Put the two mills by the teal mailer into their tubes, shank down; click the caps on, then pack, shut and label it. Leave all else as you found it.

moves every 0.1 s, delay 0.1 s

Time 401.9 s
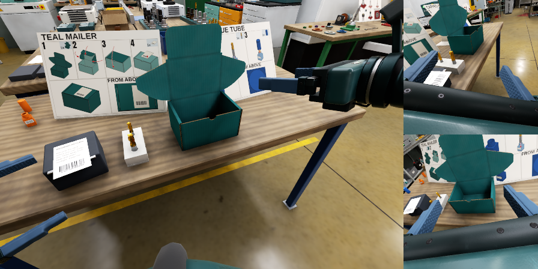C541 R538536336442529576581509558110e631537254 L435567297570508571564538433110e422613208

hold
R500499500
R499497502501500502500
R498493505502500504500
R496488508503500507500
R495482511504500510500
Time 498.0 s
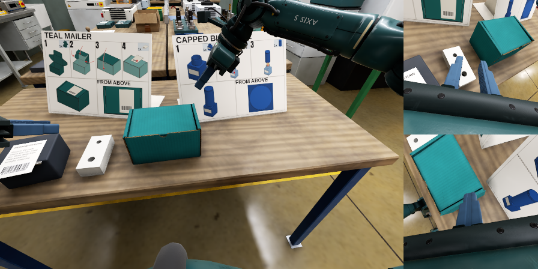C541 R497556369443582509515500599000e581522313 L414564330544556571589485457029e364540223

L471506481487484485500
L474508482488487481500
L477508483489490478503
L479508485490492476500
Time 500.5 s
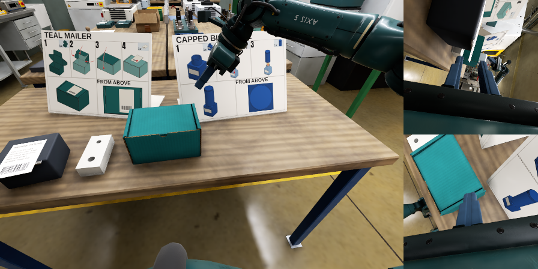C541 R497556369443582508515500599000e581522313 L386584310566517573511402513028e367537206

L513503514
L508502508
L502501503
hold
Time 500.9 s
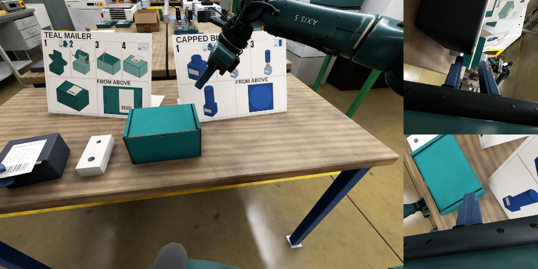C541 R497556369443582508515500599000e581522313 L390585315566518573512402513028e366539210

L500500500500500500472
hold
hold
hold
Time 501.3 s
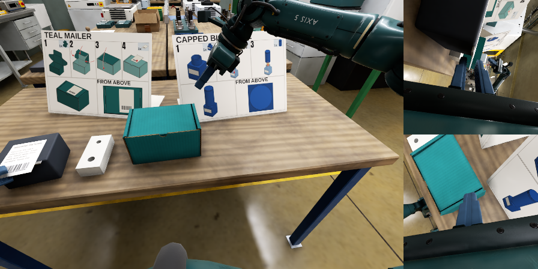C541 R497556369443582508515500599000e581522313 L390585315566518573512402513011e365539210

hold
hold
hold
hold
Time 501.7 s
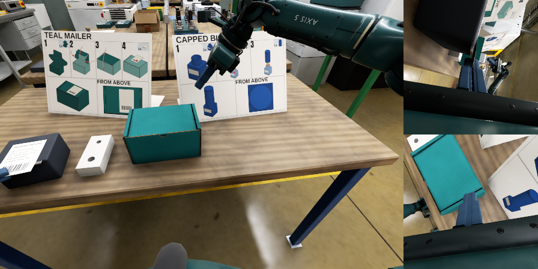C541 R497556369443582508515500599000e581522313 L390584315566517574511401513001e365539210

L500495498
L501487497
L501478496
L502472497500500501500
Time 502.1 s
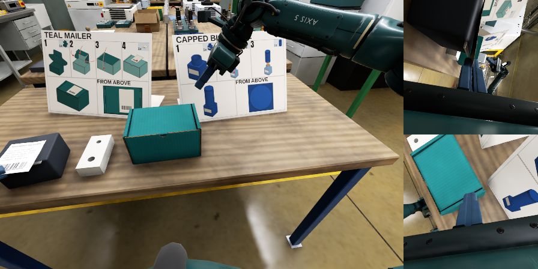C541 R497556369443582508515500599000e581522313 L390581314566517574511402513000e366538209

L506467499
L513466504500501500500e502499492
L527473511499502498500
L541482517498502497500
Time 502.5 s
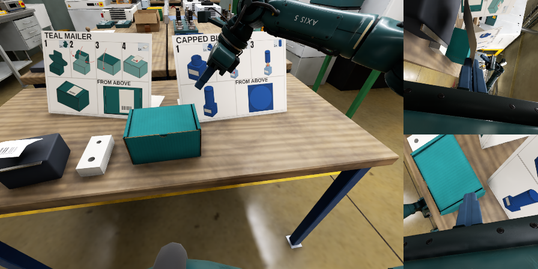C541 R497556369443582508515500599000e581523313 L394568315566517573511402513000e367537204

L548488519497502497500
L549489520498502497500
L548490520498503497500
L548491520498503497500
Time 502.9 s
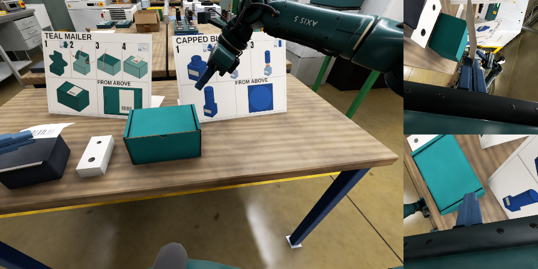C541 R497556369443582508515500599000e581523313 L414563323569517571507402516000e365538211

L548492520497502497500
L546494519497502497500
L547495519498502497500
L547497520498502497500
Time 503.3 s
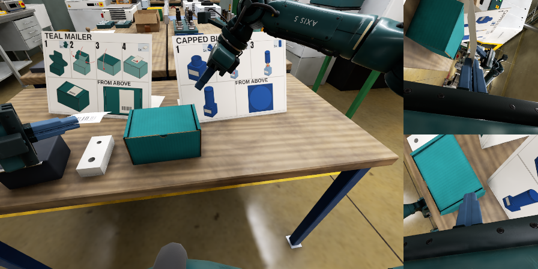C541 R497556369443582508515500599000e581522313 L434560332572516567504402520000e364542225

L545499519498502497500
L545500519498502497500
L545501519498502497500
L545502519498502497500
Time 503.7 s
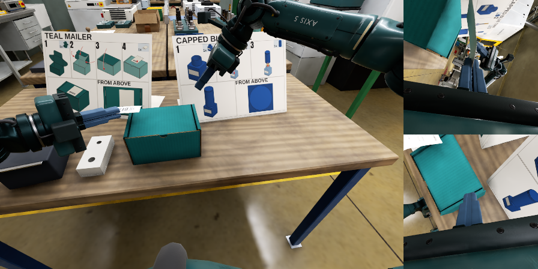C541 R497556369443582508515500599000e581522313 L453559340575514565500402522000e366544244

L544503519497502497500
L540503517497502498500
L532502513498501498500
L522502510
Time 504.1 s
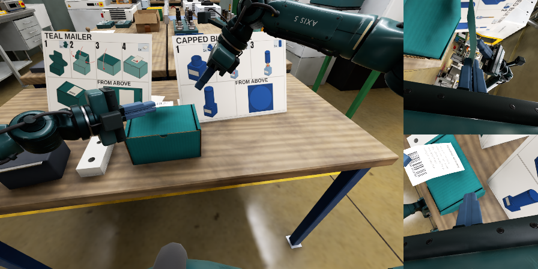C541 R497556369443582508515500599000e581522313 L471560348577514562497403525000e372541263

L510501505500500499500
hold
hold
hold
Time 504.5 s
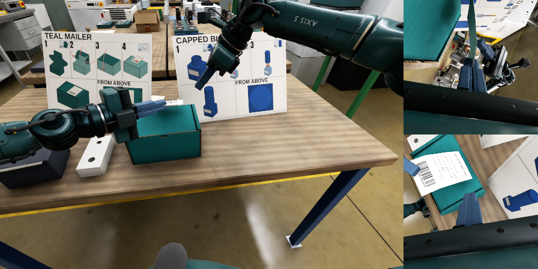C541 R497556369443582508515500599000e581522313 L475560350578513562496403526000e376541269

L500505500500499500500
L500511500500498500500
L500515499500498500500
R499500500 L500516497
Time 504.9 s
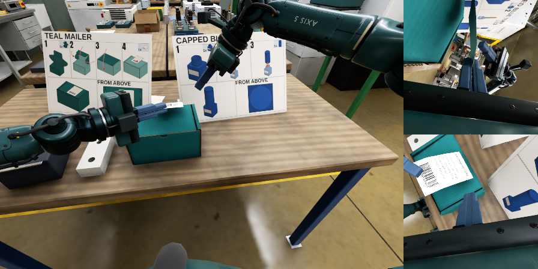C541 R497556369443582508515500599000e581522313 L475563349577513563495403525000e376542269

R492503499 L500515496500499500500
R483507498 L500514496
R472513497 L501513496
R463517497 L501512496
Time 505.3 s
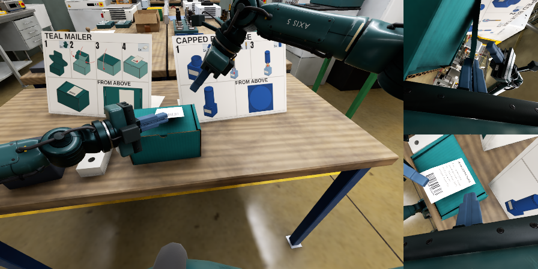C541 R492558368443582508515500599000e579523314 L476570348576513564495403525000e376547268

R457520495 L501510496
R460521496 L500509497
R472523497501500500500
R484523499
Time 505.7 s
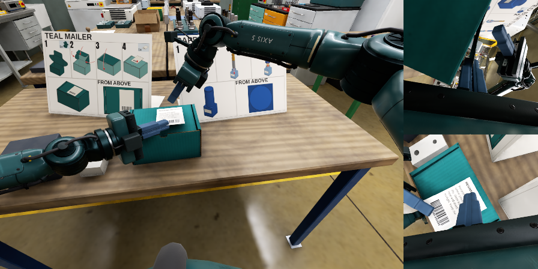C541 R475568367443582508515500599000e566527318 L476574346576513564495403525000e376552267

R494521500
R498516500
R500509500
hold
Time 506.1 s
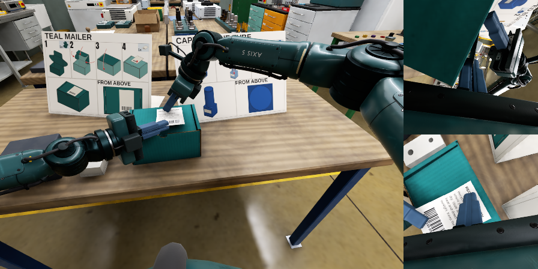C541 R473573367443581509515500599000e565529318 L476574346576513564495403525000e376552267

hold
L500499499500500500512
L500497499
hold
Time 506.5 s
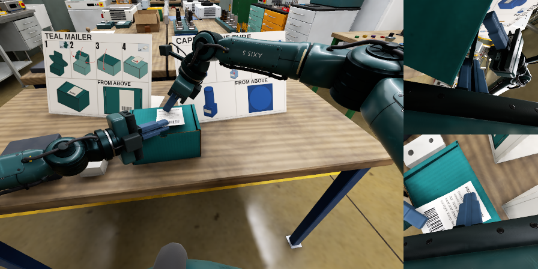C541 R473573367443581509515500599000e565529318 L476573347576513564495403525008e376552267

L500499498
L495500497
L489499493500500500507
L483497488
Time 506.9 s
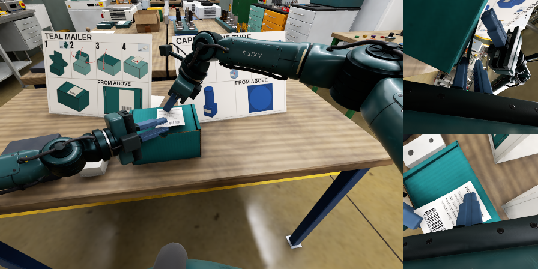C541 R473573367443581509515499599000e565529318 L475573345576513564495403525017e375551267

L479497486499500500511
L480495489
L484495493
L491497497
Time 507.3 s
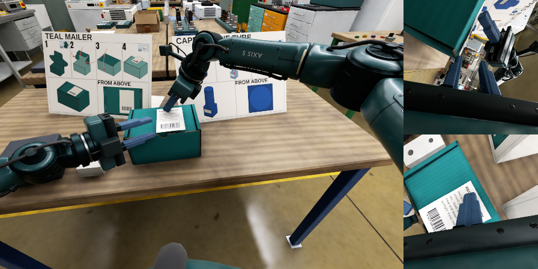C541 R473573367443581509515499599000e565529318 L467571340576513564495403526030e370551257

R500507500
R501502499
R501497496e502493498
R502492488
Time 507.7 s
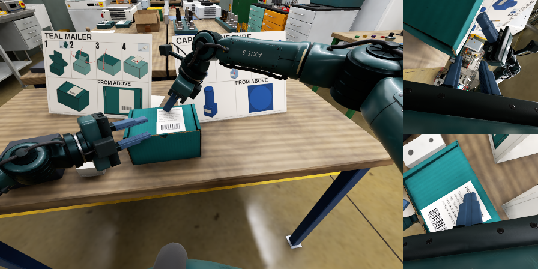C541 R473573367443582509515500599000e565529318 L465570339576513564495404526030e369551254

R504489481
R504496480
R503505484 L500500500
R501511490
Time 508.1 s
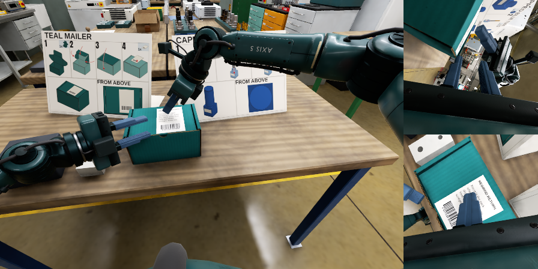C541 R474570359443582509515500599000e569525317 L465570339576513564495403526030e369551254

R501511495
R501508498
R501503499
R501496496
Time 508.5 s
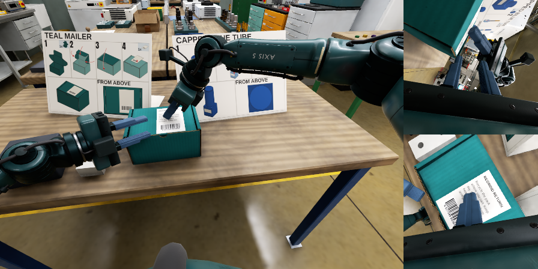C541 R474573358443582509515499599000e571526317 L465570339576513564495403526030e369550254

R502490491
R503490482
R504499475
R504509480
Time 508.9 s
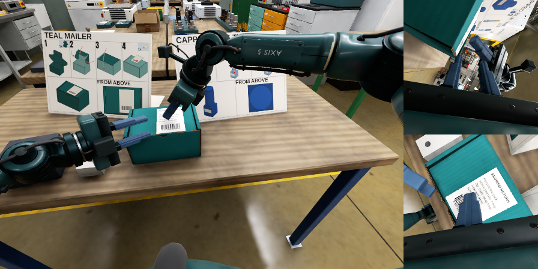C541 R475570352443582509515500599000e573524316 L465570339576513564495403526030e369550254

R502513490
R500510498
hold
hold
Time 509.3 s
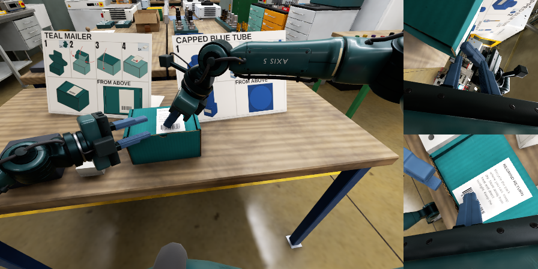C541 R476573348443582509515500599000e576524315 L465570339576513564495403526030e369551254

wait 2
R500495500
R501485500500501500510
R505471500500504500508e505482494
R512465499500508500518e510476490 L500499500500500501503
